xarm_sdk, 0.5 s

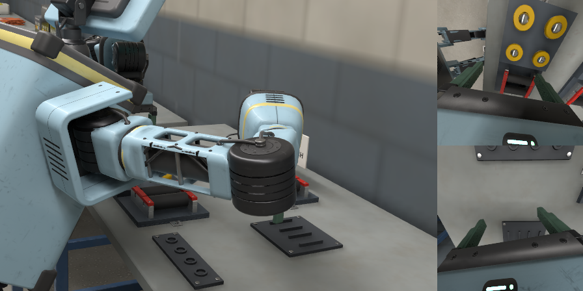R 363 -352 112, -1 0 -100, -1 100 0, 110. L 305 72 152, -1 -2 -100, 98 -20 -1, 110. Base. Camera -415 -1163 564, 61 74 -28, 78 -62 6
right.set_servo_cartesian([362.6, -352.3, 111.8, -179.7, -0.7, -179.5])
right.set_gripper_position(847)
left.set_servo_cartesian([304.7, 72.0, 152.4, -179.7, 1.0, 78.2])
left.set_gripper_position(849)
base.move(0.0, 0.0, 0.0)

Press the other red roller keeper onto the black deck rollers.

right.set_servo_cartesian([362.9, -352.7, 111.9, -179.7, -0.7, -179.5])
left.set_servo_cartesian([306.7, 77.4, 155.4, -179.5, 0.6, 78.2])
base.move(0.1, 0.1, 0.0)
